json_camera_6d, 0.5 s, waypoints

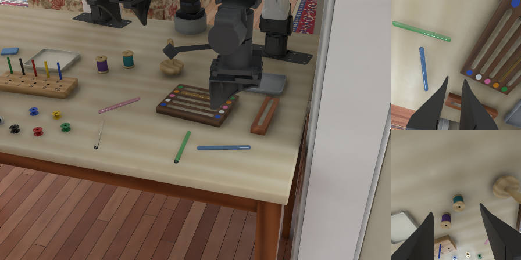R -168 -292 1278, 3 88 48, 90 18 -39, 75. L 40 -60 1008, 2 85 52, 17 -51 84, 25. Camera 1366, -2 -83 -56
{"right": {"position": [-0.168, -0.292, 1.278], "rotation": [0.435, -0.440, 0.786, 0.900, 0.184, -0.395], "gripper": 0.075}, "left": {"position": [0.040, -0.060, 1.008], "rotation": [-0.985, -0.074, 0.154, 0.170, -0.514, 0.841], "gripper": 0.025}}

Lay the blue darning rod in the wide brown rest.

{"right": {"position": [-0.168, -0.292, 1.278], "rotation": [0.435, -0.440, 0.786, 0.900, 0.184, -0.395], "gripper": 0.075}, "left": {"position": [0.057, -0.006, 0.964], "rotation": [-1.000, 0.008, 0.026, 0.019, -0.501, 0.865], "gripper": 0.025}}
